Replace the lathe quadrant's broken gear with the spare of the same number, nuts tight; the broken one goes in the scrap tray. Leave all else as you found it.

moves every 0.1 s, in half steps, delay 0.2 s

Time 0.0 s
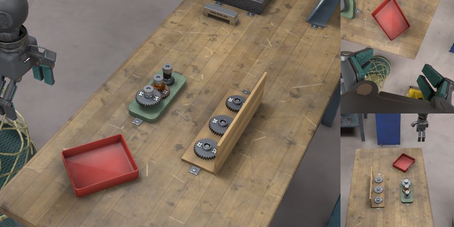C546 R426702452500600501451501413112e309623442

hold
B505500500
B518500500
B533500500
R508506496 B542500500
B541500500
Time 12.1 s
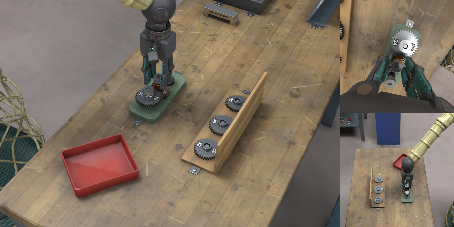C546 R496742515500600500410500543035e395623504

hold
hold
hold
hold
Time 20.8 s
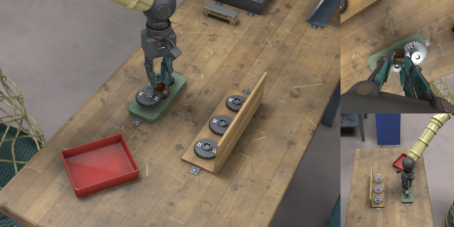C546 R497742515501600499409500458026e395626489

R494502502500390504500
R492502502500388504500e508546432
R492502502500388504500e508550434
R492502500500388504500e508550442
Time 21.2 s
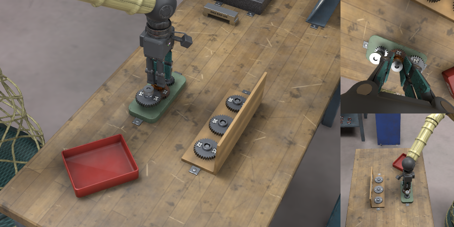C546 R497742516501600499468500405026e396634474

R492502500500390504500e508548448
R492502500500390504500e508548452
R492502498500388504500e508546456
R492502498500388502500e510548460
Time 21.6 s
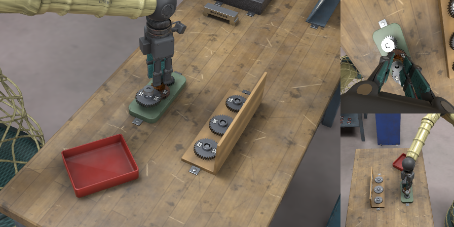C546 R497742516501600500547499412026e398644462

R494502498500390502500e508548462
R494502496498390502500
R496502496498388502500e508544470
R498502496498388502500
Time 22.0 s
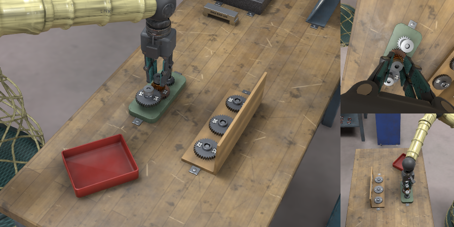C546 R497742516501600500597499475026e399653453

R498502496500390502500e508544474
R500502496500390502500
R500502496500390502500e508542480
R502502498500392502500
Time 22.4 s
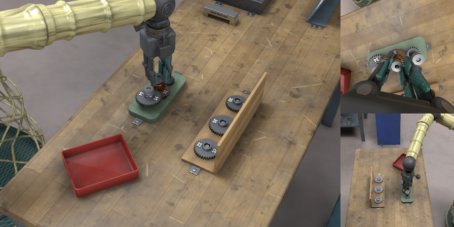C546 R496742516501600500585500553026e400662447

R502502498500402502500e508536486
R502502500498442500500
R504502500498480500500
hold
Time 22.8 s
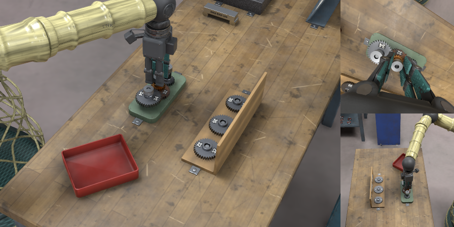C546 R496741515499600500528500596026e402670444

hold
R502500500500500500500
hold
hold
hold
R500500500
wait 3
R502500502500500500510
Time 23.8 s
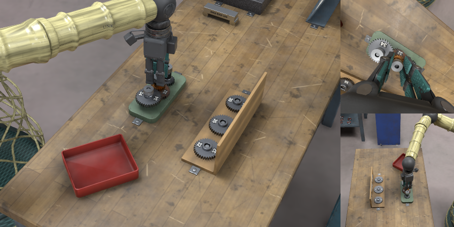C546 R496741515499600500524500597026e402670443

R504500502500506498508
R502492502500544498500
R500482500500586500500e492464514
R498484500498606500500e492462518
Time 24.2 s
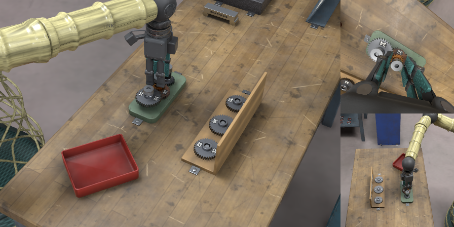C546 R496742515500600500530500595034e402670443

R500494500498608500500e494462520
R500500500500608500500
R500498500500610500500e492460522
R500498500500610500500
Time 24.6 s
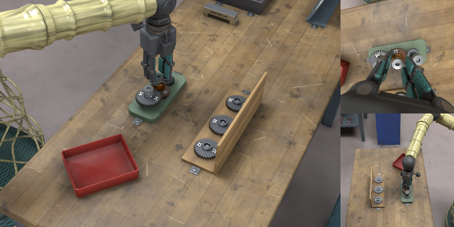C546 R496739515500600500588500548034e400662447

R500500500500608498500e492460526
R500500500498608498500
R498500500500612500500e492458534
R500498500500614500500
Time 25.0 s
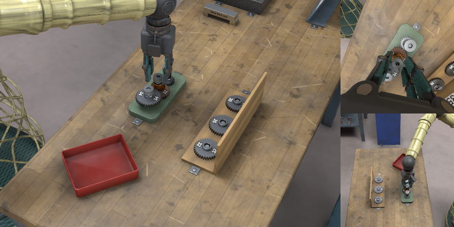C546 R496739516500600500595500469034e399654452

R500498500500614500500e492456540
R500498500500614500500
R500500500500616500500e492456550
R500498500498618500500e492454556
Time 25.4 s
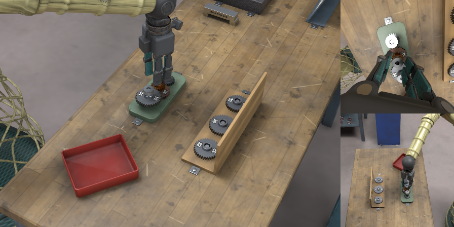C546 R496739516500600500540500409034e397644461

R500498500498620500500
R500498498498620498500e492454566
R500498500500620498500
R500498500500620498500e492462574
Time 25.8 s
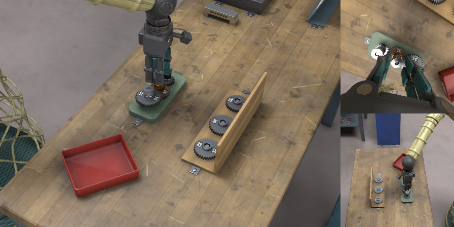C546 R496739516499600500455500411034e396634473

R500498500500620500500
R500502500500620500500e495470584
R500510498498620500500
R498516498498610500500e503484582
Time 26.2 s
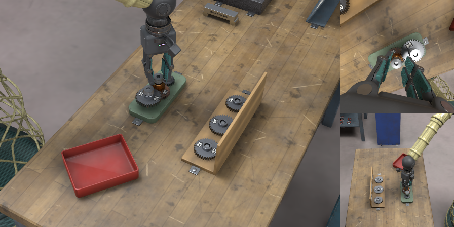C546 R496739516500600500402500479034e394626489

R500512500498570498500
R500504500500526498500
hold
hold
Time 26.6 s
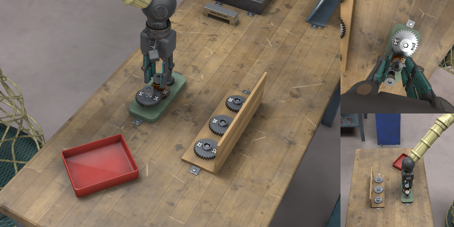C546 R496742516500600500409500542034e394622505

hold
R500500500500498500466
hold
hold
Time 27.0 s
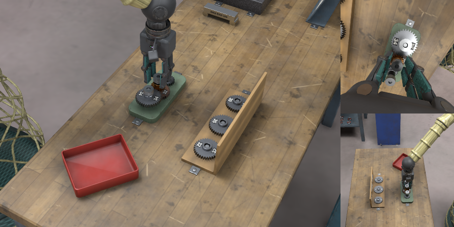C546 R496742516500600500409500542034e394622505

hold
R500500500500494500500
R500500500500456500500
R500500502500414500500e502516436
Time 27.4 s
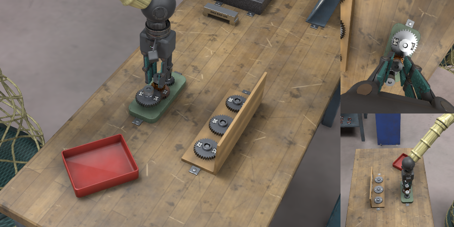C546 R496742516500600500409500541026e394622504

R500500502500394502500
R498500502500390502500e505528414
R498500504502388502500
R496502502502388504500
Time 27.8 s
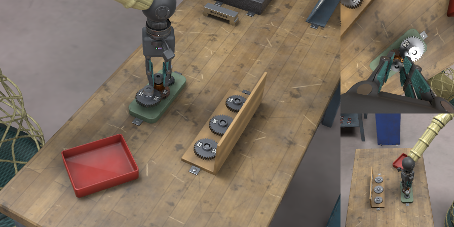C546 R497742515500600499402500481026e395625494

R494502504502388504500e507540424
R494502504500388504500
R492502502500388504500e508546430
R494502500500388502500e508548432
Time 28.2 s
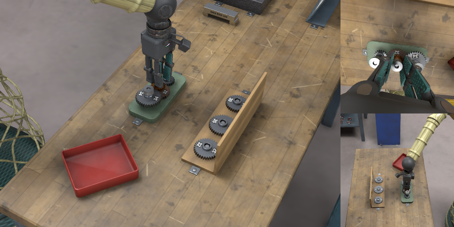C546 R497741515501600500447500415026e396631478

R496502500502390502500
R496502500502390502500e508548446
R496502500500388502500
R496502500500388502500e508550454
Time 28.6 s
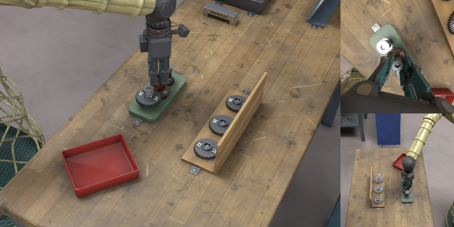C546 R497741516501600500525500403025e397640465

R496502500500390502500
R496502500500390502500e508550460
R496500500500388502500
R496500500500388502500e508546468
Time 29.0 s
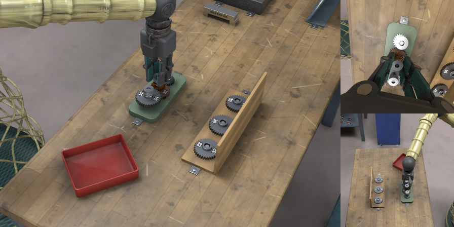C546 R497741516501600500588499452024e398650456

R498500500500390502500
R498498500500390502500e510544474
R498498500500388502500
R498496500500390502500e508540480
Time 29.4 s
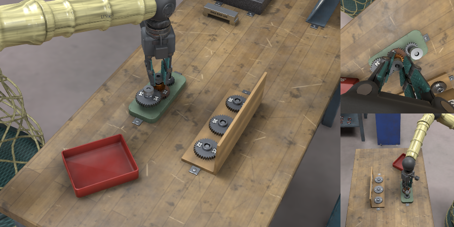C546 R496741516501600500595499531024e400659449

R498496502500392502500
R500498502500398500500e506534486
R498498502500434500500
R498500500500476500500
